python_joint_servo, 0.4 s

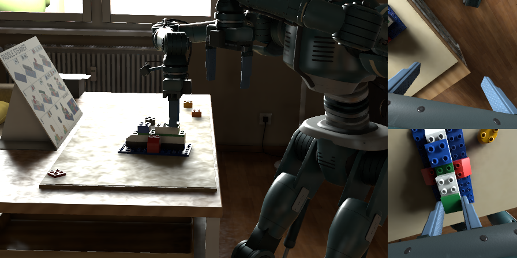R joints 76 51 -79 115 -98 93 107, 409 -199 96, 0 1 -100, -69 -72 -1, 31. L joints 101 23 -81 93 -79 102 -107, 444 57 255, 0 0 -100, 0 100 0, 110. Torso joints 382. Base. Camera 1402 1174 520, -59 -77 -25, -79 61 2
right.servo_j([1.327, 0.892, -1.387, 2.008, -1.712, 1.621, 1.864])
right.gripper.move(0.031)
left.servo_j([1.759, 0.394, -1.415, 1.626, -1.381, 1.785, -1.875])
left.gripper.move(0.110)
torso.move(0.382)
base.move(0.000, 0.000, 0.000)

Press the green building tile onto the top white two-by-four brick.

right.servo_j([1.302, 0.883, -1.409, 1.995, -1.749, 1.604, 1.862])
right.gripper.move(0.000)
left.servo_j([1.759, 0.388, -1.417, 1.615, -1.381, 1.787, -1.881])
